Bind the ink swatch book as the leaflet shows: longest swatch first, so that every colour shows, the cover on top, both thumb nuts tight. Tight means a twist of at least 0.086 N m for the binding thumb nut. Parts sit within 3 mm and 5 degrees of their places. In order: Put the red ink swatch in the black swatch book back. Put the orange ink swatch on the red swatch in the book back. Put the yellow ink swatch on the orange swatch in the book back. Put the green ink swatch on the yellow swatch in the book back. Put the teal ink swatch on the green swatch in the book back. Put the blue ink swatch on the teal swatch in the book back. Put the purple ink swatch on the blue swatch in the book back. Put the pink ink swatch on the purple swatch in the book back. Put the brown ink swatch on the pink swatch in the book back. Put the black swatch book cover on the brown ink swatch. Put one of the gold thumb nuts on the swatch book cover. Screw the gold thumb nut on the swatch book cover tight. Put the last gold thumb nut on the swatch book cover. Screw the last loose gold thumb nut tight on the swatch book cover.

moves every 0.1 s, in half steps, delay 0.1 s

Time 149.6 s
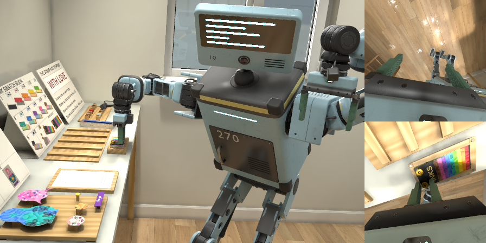C517 R443634613500600500487500599022e466586686 L593565478500600499420500560110e665532496

R500500500500384500500e500502500
R500500500500384502500
R500500500499382502500e501500498
R500500500500382500500
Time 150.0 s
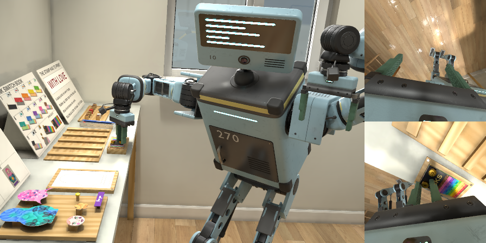C517 R442634613499600500416500554022e466585686 L593565478500600499420500560110e665532496

R500500500500382500500e500500498
R500500500500382500500
R500500500500384500500e500502498
R500500500500384500500
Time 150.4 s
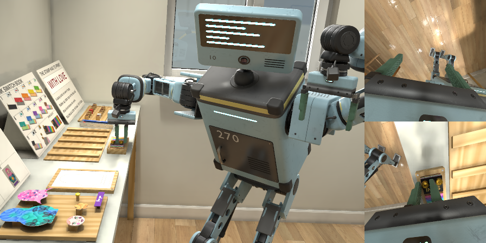C517 R443634613500600500404500471022e466585686 L593565478500600499420500560110e665532496

R500500500500382500500e500502498
R500500500500382500500
R500500500499382502500e504506499
R500500500500382502500
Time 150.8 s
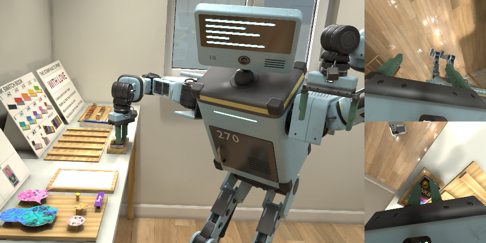C517 R443634613500600500461500408022e466585686 L593565478500600499420500560110e665532496

R500500500500382500500e500498502
R500500500500382500500e500500500
R500500500500382500500
R500500500500382502500e502502500
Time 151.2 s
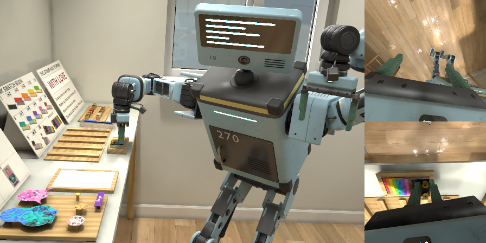C517 R443634613500600500546500411022e466585686 L593565478500600500420500560110e665532496

R500500500500392502487
R500500500500432500500
R500500500500474500500
hold
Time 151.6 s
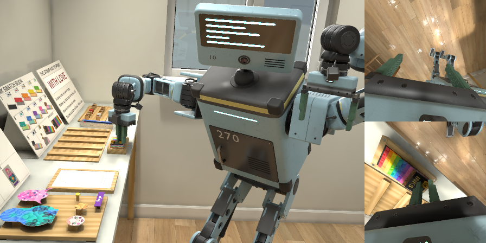C517 R443634613500600500584500446016e466585686 L593565478500600499420500560110e665532496

R500500500500508500500
R500500500500550500493e500504498
R500500500500592500500
R500500500500614498500e499504496
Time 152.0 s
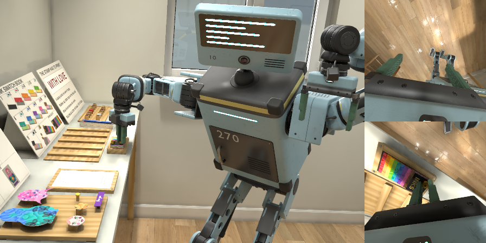C517 R443634613499600500561500421016e466585686 L593565478500600500420500560110e665532496

R500500500500618498500
R500500500500616498500e500502498
R500502500500618500500
R500502500500618500500e500502498
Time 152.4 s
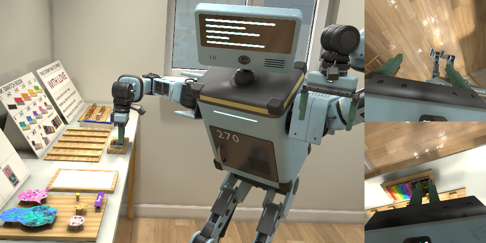C517 R443634613500600500478500402016e466585686 L593565478500600499420500560110e665532496

R500500500500616498500
R500500500500616498500e503504503
R500500500500618500500
R500500500500618500500e503504503
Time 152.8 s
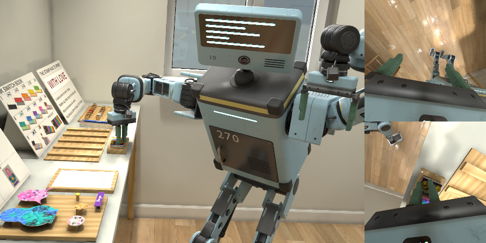C517 R443634613500600500411500454016e466585686 L593565478500600499420500560110e665532496

R500500500500618500500
R500500500500618500500e503504503
R500500500500616500500
R500500500500618500500e500502500
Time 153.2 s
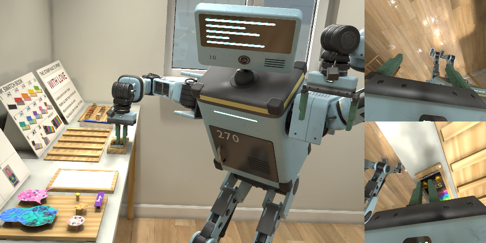C517 R443634613500600500407500538016e466585686 L593565478500600499420500560110e665532496

R500500500500618498500
R500500500500618498500e500500500
R500500500500616500500
R500502500500618500500e502504501
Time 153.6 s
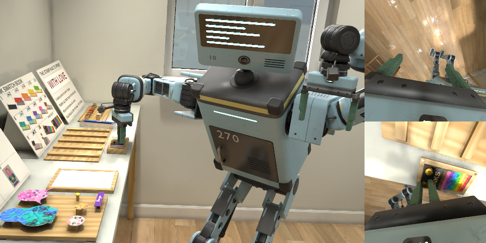C517 R442634613500600500469500595016e466585686 L593565478500600500420500560110e665532496

R500502500500618498500
R500500500500618498500e500502500
R500500500500618500500
R500500500500618500500e502506501
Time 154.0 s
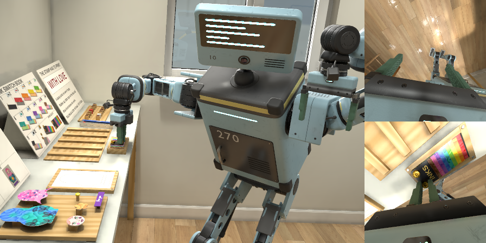C517 R442634613500600500554500584016e466585686 L593565478500600500420500560110e665532496

R500500500500618500500
R500500500500618500500e500502500
R500500500500608498500
R500500500500568498500
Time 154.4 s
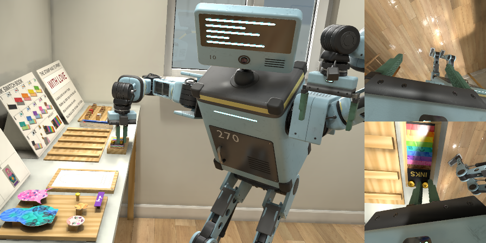C517 R443634613500600500599500516016e466586686 L593565478500600499420500560110e665532496

R500500500500526500500
hold
hold
R500500500500450500514e500506498
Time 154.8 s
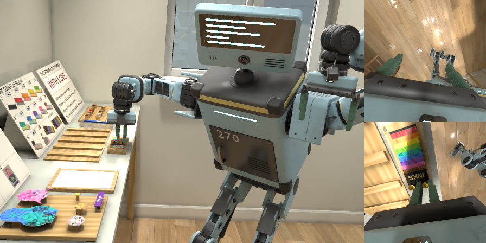C517 R443634613500600500600500504016e466585686 L593565478500600499420500560110e665532496

R500500500500402500506
R500500500500384500500e500502500
R500500500500384500500
R500500500500382500500e500502500
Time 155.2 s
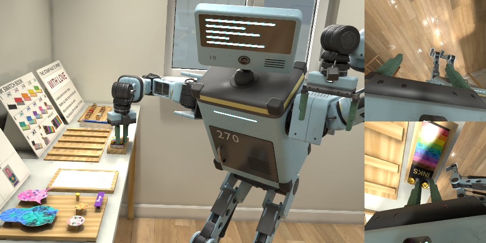C517 R443634613500600500568500573022e466586686 L593565478500600499420500560110e665532496

R500500500500382502500
R500500500500384502500e503502503
R500500500500382500500
R500500500500382500500e500502498
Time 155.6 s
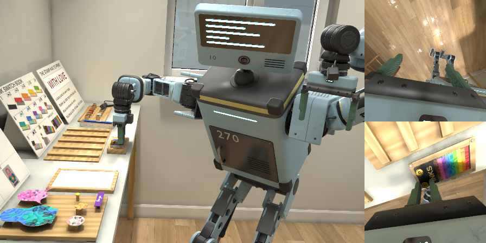C517 R443634613500600500487500599022e466585686 L593565478500600499420500560110e665532496

R500500500500382500500
R500500500498382500500e502500500
R500500500498382500500
R500500500500382502500e500500498
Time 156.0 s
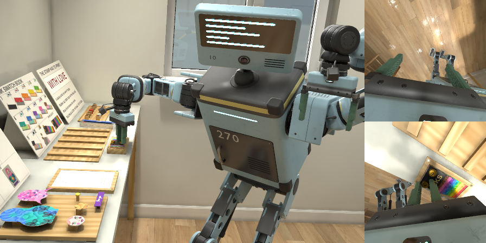C517 R442634613500600499416500554022e466585686 L593565478500600500420500560110e665532496

R500500500500384502500
R500500500500384500500e500502498
R500500500500384500500
R500500500500382500500e500502498
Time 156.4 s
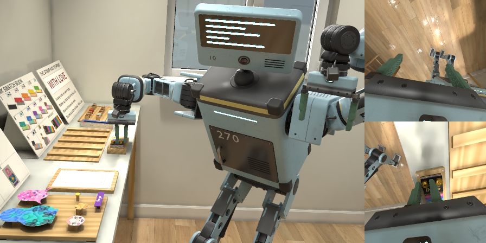C517 R442634613500600500405500470022e466585686 L593565478500600499420500560110e665532496

R500500500500382500500
R500500500500382500500e500500498
R500502500500382502500
R500500500499382502500e504504501
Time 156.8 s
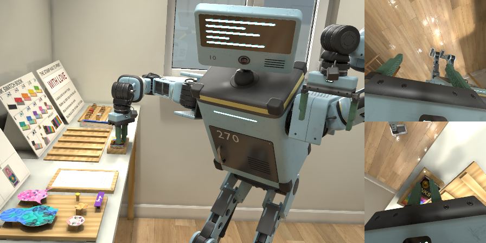C517 R442634613500600500462500408022e466585686 L593565478500600499420500560110e665532496

R500500500500382500500
R500500500500382500500e500504498
R500500500500384500500
R500500500500384502500e500500498
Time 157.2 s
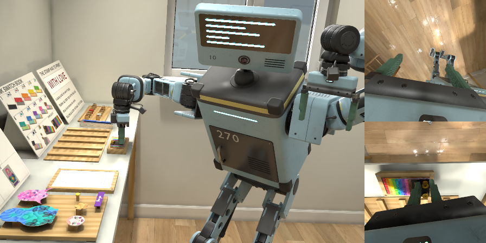C517 R443634613500600499546499411022e466585686 L593565478500600499420500560110e665532496

R500500500500390502487
R500500500500430500500
R500500500500474500500
hold
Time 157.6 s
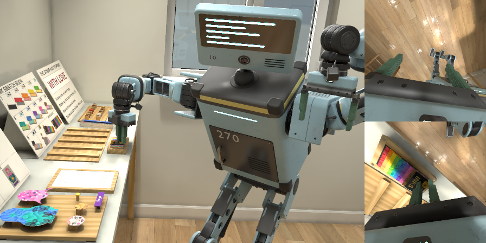C517 R443634613500600500585500447016e466585686 L593565478500600499420500560110e665532496

R500500500500508500500
R500500500500550500500e502506501
R500500500500592500500
R500500500500612498500e500502498
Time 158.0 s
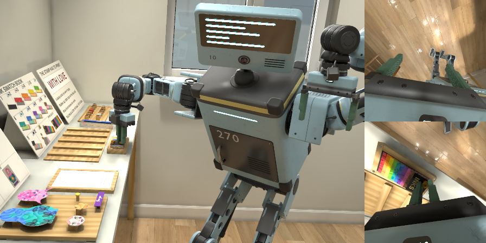C517 R443634613499600500561500421016e466585686 L593565478500600499420500560110e665532496

R500500500500616498500
R500500500500618498500e500502498
R500500500500618500500
R500500500500618500500e502506500
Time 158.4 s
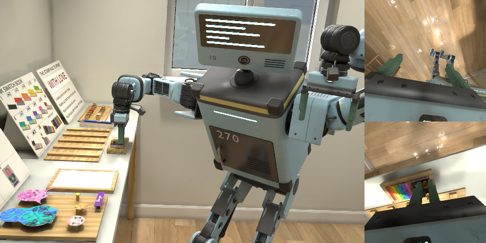C517 R442634613500600500479500402016e466585686 L593565478500600500420500560110e665532496

R500500500500616498500
R500500500500618498500e500504498
R500500500500618500500
R500500500500618500500e503504503
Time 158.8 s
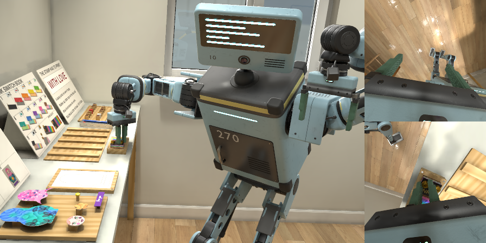C517 R443634613500600500412500453016e466585686 L593565478500600499420500560110e665532496

R500500500500618500500
R500500500500618500500e500502500
R500500500500616500500
R500500500500616500500e503504503
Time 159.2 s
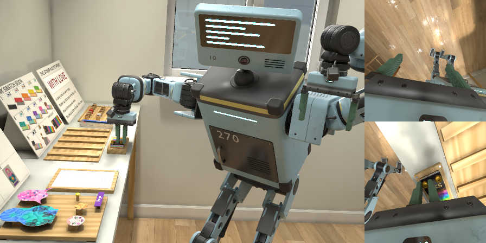C517 R442634613500600500407499538016e466585686 L593565478500600500420500560110e665532496

R500500500500618498500
R500500500498618499500e502500500
R500502500500618500500
R500500500500618500500e502504501
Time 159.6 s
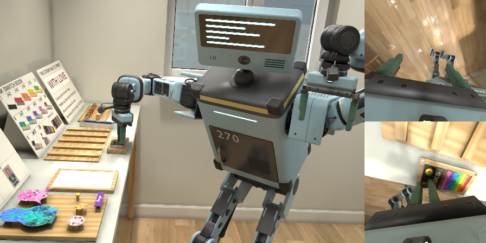C517 R442634613500600500469500595016e466585686 L593565478500600500420500560110e665532496

R500500500500618498500
R500500500500616498500e500504498
R500500500500616500500
R500500500500618500500e503504503
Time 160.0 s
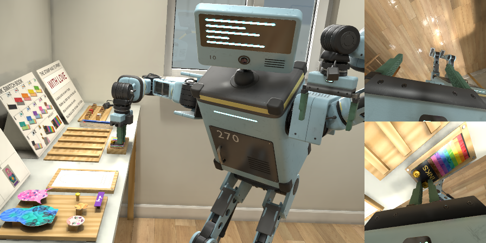C517 R442634613500600500553500585016e466586686 L593565478500600499420500560110e665532496

R500500500500618498500
R500500500500618498500e500500500
R500500500500610500500
R500500500500570500500
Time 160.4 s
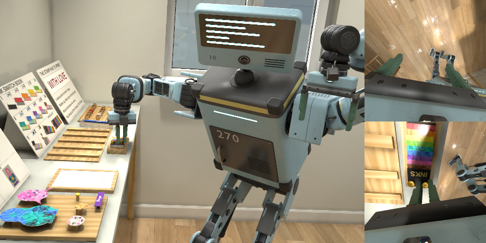C517 R443634613499600500599501516016e466586686 L593565478500600500420500560110e665532496

hold
hold
R500500500500500500500
hold
R500500500500492500515e500506498
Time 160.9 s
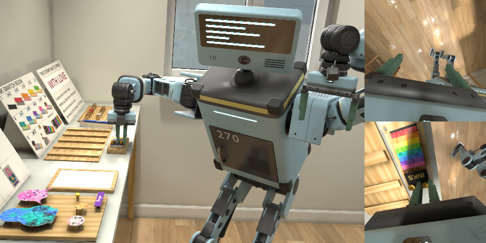C517 R442634613500600500600500505016e466585686 L593565478500600499420500560110e665532496

R500500500500452500506e500508498
R500500500500408500500
R500500500500386500500e500500500
R500500500500384500500
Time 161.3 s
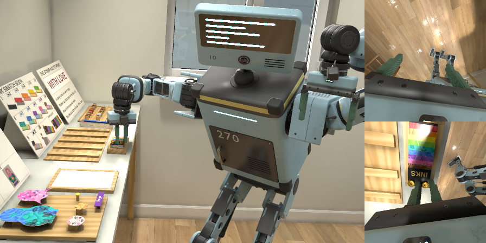C517 R443634613500600500582500558022e466586686 L593565478500600499420500560110e665532496

R500500500500382502500e503502503
R500500500500382502500
R500500500500382500500e500500500
R500500500500384500500
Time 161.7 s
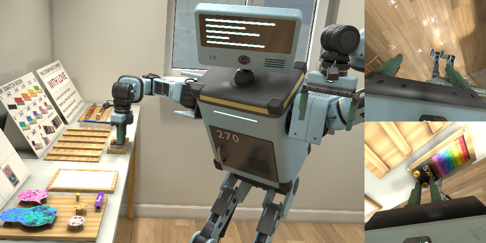C517 R443634613500600500508500600022e466586686 L593565478500600499420500560110e665532496

R500500500500384500500e503504503
R500500500500382500500
R498500500498382500500e502500501
R500500500500382500500
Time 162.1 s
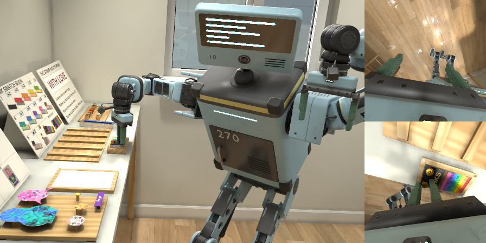C517 R442634613500600500429500571022e466585686 L593565478500600500420500560110e665532496

R500500500500382502500e500500498
R500500500500384502500
R500500500500384500500e503502503
R500500500500382500500
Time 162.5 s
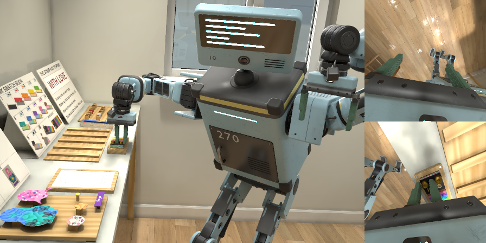C517 R442634613500600500400500491022e466585686 L593565478500600499420500560110e665532496

R500500500500382500500e502506501
R500500500500382500500
R500500500500384500500e500502500
R500500500500382500500
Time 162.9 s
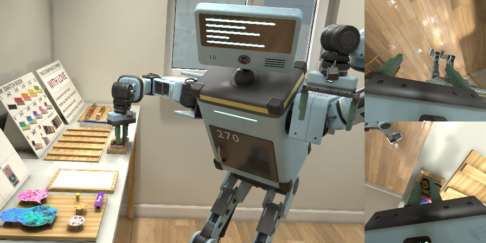C517 R442634613500600500442500418022e466585686 L593565478500600499420500560110e665532496

R500500500500382500500e500500500
R500500500500382502500
R500500500500382502500e500500498
R500500500500382500500
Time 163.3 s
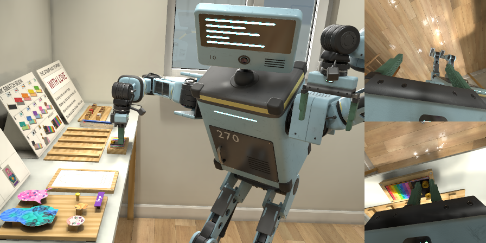C517 R442634613499600500526500403022e466585686 L593565478500600499420500560110e665532496

R500500500500384500500e500500498
R500500500500392500487
R500500500500432500500
R500500500500474500500
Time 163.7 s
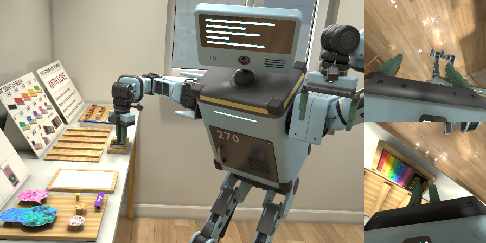C517 R442634613500600500583500444016e466584686 L593565478500600499420500560110e665532496

hold
R500500500500508500500e502508500
R500500500500548500500e500508498
R500500500500590500500
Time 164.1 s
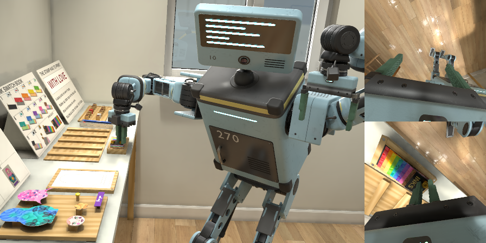C517 R442634613500600500576500435016e466585686 L593565478500600499420500560110e665532496

R500500500500610500500e500498498
R500500500500614500500
R500500500500614498500e502504501
R500500500500616498500
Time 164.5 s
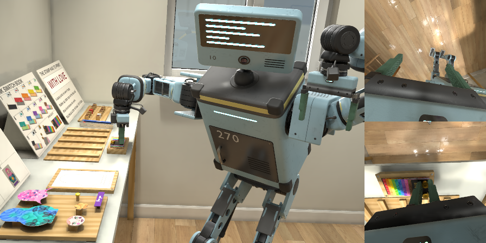C517 R443634613500600500503500400016e466585686 L593565478500600499420500560110e665532496

R500500500500614500500e500504498
R500500500500614500500
R500500500500614498500e503504503
R500500500500614498500
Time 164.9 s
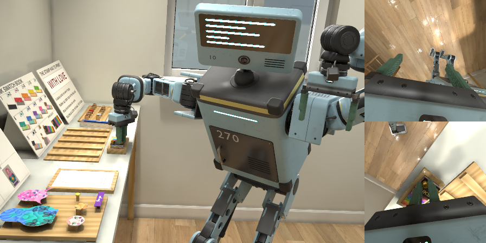C517 R443634613500600500427500432016e466585686 L593565478500600499420500560110e665532496

R500500500500616500500e500502500
R500500500500616500500
R500500500500614500500e503500503
R500500500500614500500e500502500
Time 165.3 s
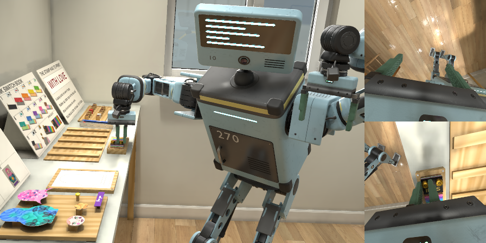C517 R443634613500600500401500510016e466585686 L593565478500600499420500560110e665532496

R500500500500614500500
R500500500500610498500e500502498
R500500500500592498500
R500500500500572500500
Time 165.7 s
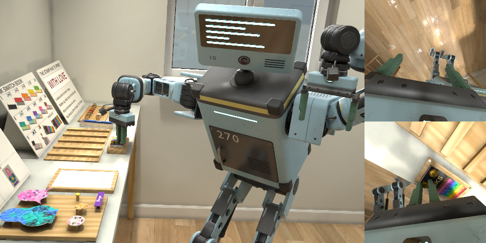C517 R442634613500600500437500577016e466585686 L593565478500600500420500560110e665532496

R500502500500564500500e502504501
R500500500500562500500
R500500500500562500500
R500500500500560500500
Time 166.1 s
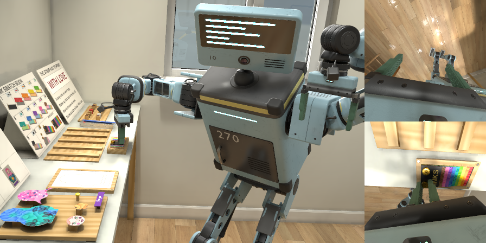C517 R442634613500600500478500598016e466585686 L593565478500600499420500560110e665532496

R500500500500560500500e503502503
R500500500500558500500
R500500500500546500500
R500500500500530500500
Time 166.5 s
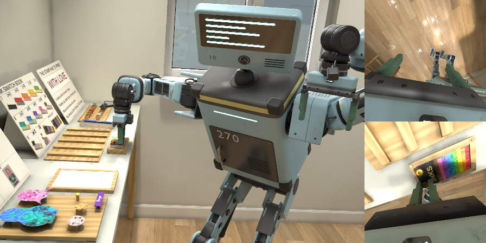C517 R442634613499600500518500598016e466585686 L593565478500600499420500560110e665532496

R500500500500488500500
hold
hold
hold
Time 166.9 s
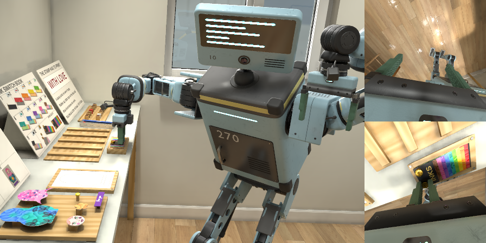C517 R443634613500600500513500599016e466585686 L593565478500600499420500560110e665532496

hold
R500500500500520500500
R500500500500538498500e502508501
R500500502500546498500
R500500500500548500500
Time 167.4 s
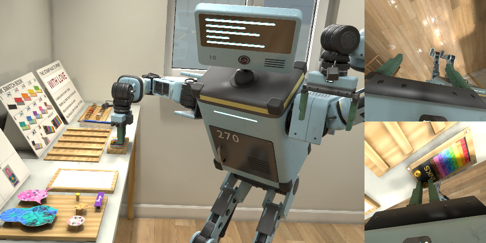C517 R442634613500600500534500594016e466585686 L593565478500600499420500560110e665532496

R500500500500550500500
R500500500500548500500
R500500500500548500500e500502498
R500500502500548500500
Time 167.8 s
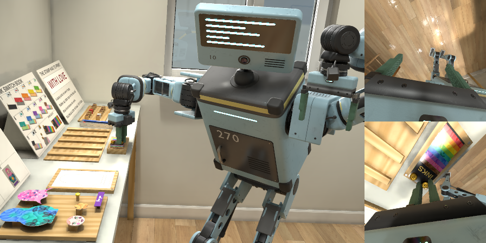C517 R442634613500600500565500576016e466585686 L593565478500600500420500560110e665532496

R500500500500546500500
R500500500500546500500e500502498
R500500500500548500500
R500500500500546500500
